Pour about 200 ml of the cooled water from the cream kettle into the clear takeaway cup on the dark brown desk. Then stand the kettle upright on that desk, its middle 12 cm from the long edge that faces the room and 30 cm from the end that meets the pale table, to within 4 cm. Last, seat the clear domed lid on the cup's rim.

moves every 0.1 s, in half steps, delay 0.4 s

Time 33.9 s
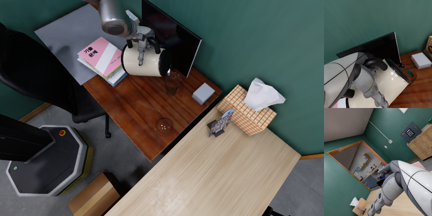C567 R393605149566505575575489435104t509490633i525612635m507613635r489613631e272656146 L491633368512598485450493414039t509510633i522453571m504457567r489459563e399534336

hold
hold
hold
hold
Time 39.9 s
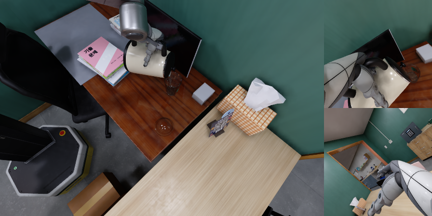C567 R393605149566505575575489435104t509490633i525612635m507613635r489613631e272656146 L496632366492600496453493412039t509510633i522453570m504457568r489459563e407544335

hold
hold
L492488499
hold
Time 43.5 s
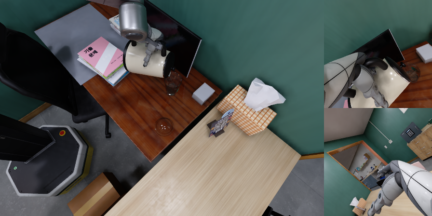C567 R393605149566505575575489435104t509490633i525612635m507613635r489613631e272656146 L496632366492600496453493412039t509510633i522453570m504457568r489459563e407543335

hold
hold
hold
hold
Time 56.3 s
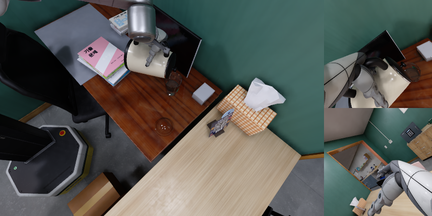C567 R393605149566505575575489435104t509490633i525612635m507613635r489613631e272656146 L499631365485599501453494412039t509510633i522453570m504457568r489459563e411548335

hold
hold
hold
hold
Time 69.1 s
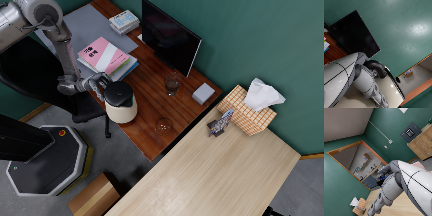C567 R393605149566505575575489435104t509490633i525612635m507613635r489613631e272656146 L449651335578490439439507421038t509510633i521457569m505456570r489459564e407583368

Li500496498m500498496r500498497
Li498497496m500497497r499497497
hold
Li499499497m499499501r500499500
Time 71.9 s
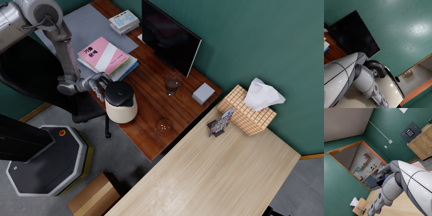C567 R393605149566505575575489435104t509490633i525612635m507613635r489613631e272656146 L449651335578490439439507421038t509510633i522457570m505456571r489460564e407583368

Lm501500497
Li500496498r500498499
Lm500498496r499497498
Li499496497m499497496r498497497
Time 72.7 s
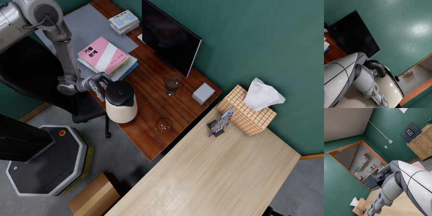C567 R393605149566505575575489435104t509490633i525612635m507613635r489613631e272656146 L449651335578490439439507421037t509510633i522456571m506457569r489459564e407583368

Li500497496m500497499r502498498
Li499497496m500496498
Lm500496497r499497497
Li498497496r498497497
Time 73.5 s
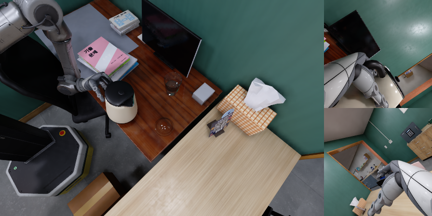C567 R393605149566505575575489435104t509490633i525612635m507613635r489613631e272656146 L449651335578490439439507421038t509510633i522457570m506457570r490460564e407583368

hold
hold
hold
hold
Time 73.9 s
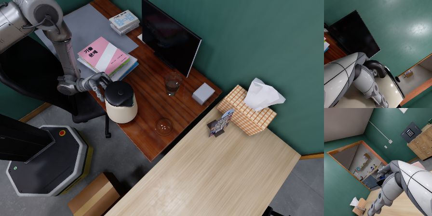C567 R393605149566505575575489435104t509490633i525612635m507613635r489613631e272656146 L449651335578490439439507421038t509510633i521457570m506457570r489459563e407583368

hold
hold
hold
hold
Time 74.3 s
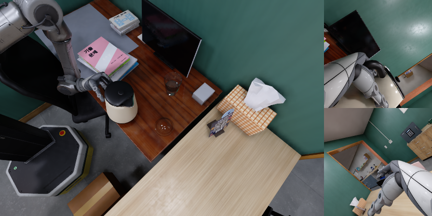C567 R393605149566505575575489435104t509490633i525612635m507613635r489613631e272656146 L449651335578490439439507421038t509510633i521457570m506457570r489459563e407583368

hold
hold
hold
hold
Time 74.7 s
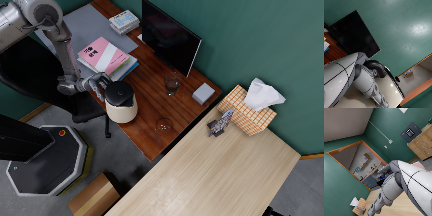C567 R393605149566505575575489435104t509490633i525612635m507613635r489613631e272656146 L449651335578490439439507421038t509510633i521457570m506457570r489459563e407583368

hold
hold
hold
hold
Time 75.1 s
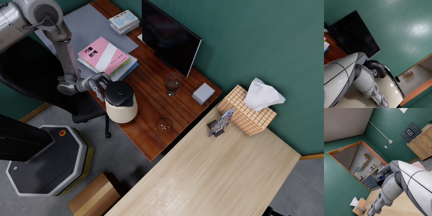C567 R393605149566505575575489435104t509490633i525612635m507613635r489613631e272656146 L449651335578490439439507421038t509510633i521457570m506457570r489459563e407583368

hold
hold
hold
hold
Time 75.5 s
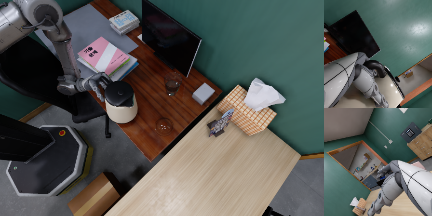C567 R393605149566505575575489435104t509490633i525612635m507613635r489613631e272656146 L449651335578490439439507421038t509510633i521457570m506457570r489459563e407583368

hold
hold
hold
hold
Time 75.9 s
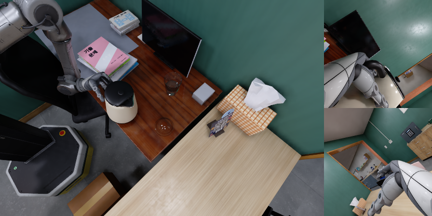C567 R393605149566505575575489435104t509490633i525612635m507613635r489613631e272656146 L449651335578490439439507421038t509510633i521457570m506457570r489459563e407583368

hold
hold
hold
hold
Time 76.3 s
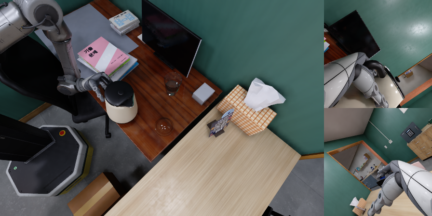C567 R393605149566505575575489435104t509490633i525612635m507613635r489613631e272656146 L449651335578490439439507421038t509510633i521457570m506457570r489459563e407583368

hold
hold
hold
hold
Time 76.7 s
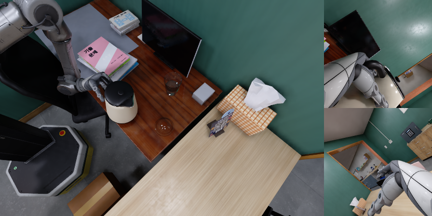C567 R393605149566505575575489435104t509490633i525612635m507613635r489613631e272656146 L449651335578490439439507421038t509510633i521457570m506457570r489459563e407583368

hold
hold
hold
hold
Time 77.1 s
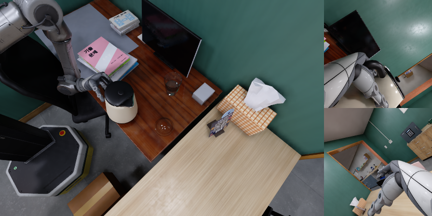C567 R393605149566505575575489435104t509490633i525612635m507613635r489613631e272656146 L449651335578490439439507421038t509510633i521457570m506457570r489459563e407583368

hold
hold
hold
hold
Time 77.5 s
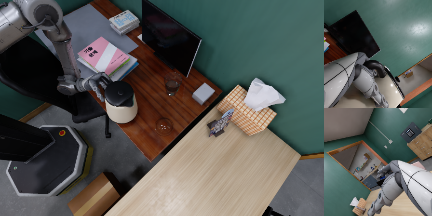C567 R393605149566505575575489435104t509490633i525612635m507613635r489613631e272656146 L449651335578490439439507421038t509510633i521457570m506457570r489459563e407583368

hold
hold
hold
hold
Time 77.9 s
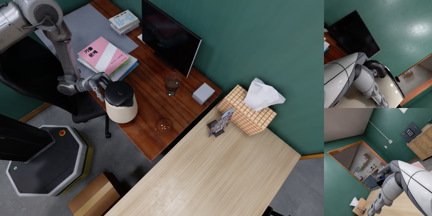C567 R393605149566505575575489435104t509490633i525612635m507613635r489613631e272656146 L449651335578490439439507421038t509510633i521457570m506457570r489459563e407583368

hold
hold
hold
hold
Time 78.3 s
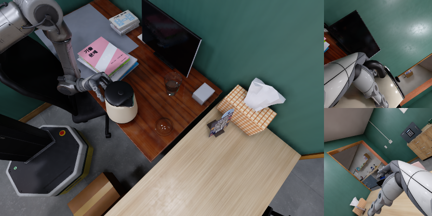C567 R393605149566505575575489435104t509490633i525612635m507613635r489613631e272656146 L449651335578490439439507421038t509510633i521457570m506457570r489459563e407583368

hold
hold
hold
hold
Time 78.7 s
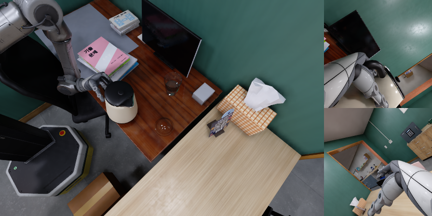C567 R393605149566505575575489435104t509490633i525612635m507613635r489613631e272656146 L449651335578490439439507421038t509510633i521457570m506457570r489459563e407583368

hold
hold
hold
hold
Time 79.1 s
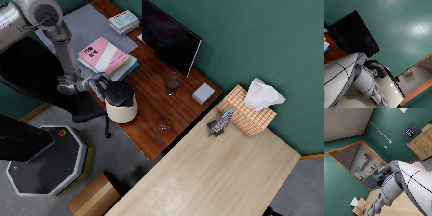C567 R393605149566505575575489435104t509490633i525612635m507613635r489613631e272656146 L449651335578490439439507421038t509510633i521457570m506457570r489459563e407583368

hold
hold
hold
hold
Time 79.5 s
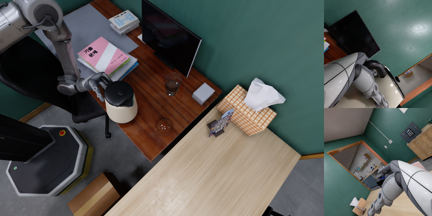C567 R393605149566505575575489435104t509490633i525612635m507613635r489613631e272656146 L449651335578490439439507421038t509510633i521457570m506457570r489459563e407583368

hold
hold
hold
hold
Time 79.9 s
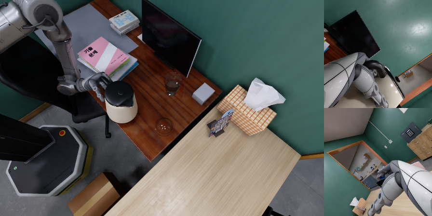C567 R393605149566505575575489435104t509490633i525612635m507613635r489613631e272656146 L449651335578490439439507421038t509510633i521457570m506457570r489459563e407583368

hold
hold
hold
hold
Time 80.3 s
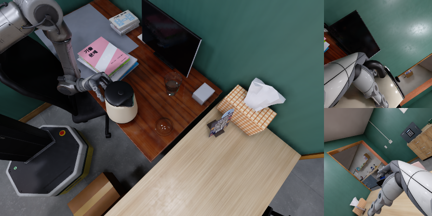C567 R393605149566505575575489435104t509490633i525612635m507613635r489613631e272656146 L449651335578490439439507421038t509510633i521457570m506457570r489459563e407583368

hold
hold
hold
hold
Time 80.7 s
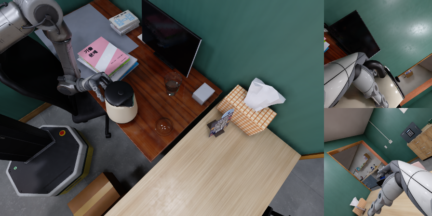C567 R393605149566505575575489435104t509490633i525612635m507613635r489613631e272656146 L449651335578490439439507421038t509510633i521457570m506457570r489459563e407583368

hold
hold
L504496501
L511496504498498499500
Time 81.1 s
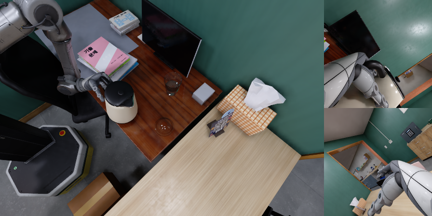C567 R393605149566505575575489435104t509490633i525612635m507613635r489613631e272656146 L449651335578490439439507421038t509510633i521457570m506457570r489459563e407583368

L523498507498496499500
L531500510498494499500
L532504511498494499500
L530506512500494500500
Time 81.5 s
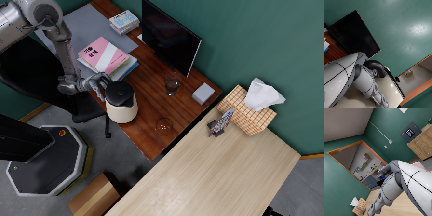C567 R393605149566505575575489435104t509490633i525612635m507613635r489613631e272656146 L450651335578490439439507421037t509510633i521457570m506457570r489460563e407583368

L519508507
L507510505i502497498m500500499r500499500
L495512502498498499500i503496498
L487512499m500499498
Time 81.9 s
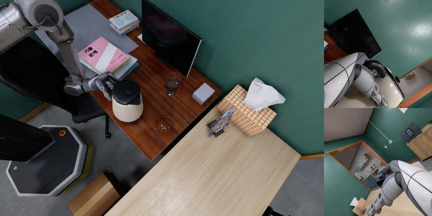C567 R393605149566505575575489435104t509490633i525612635m507613635r489613631e272656146 L457653338580489441442506419037t509510633i521457570m506457570r489459563e407583368

L486514499m500498497r500499498
L487514501i500496498m500497497r500498497
L487516501i498496498m500497497r500498496
L485514500
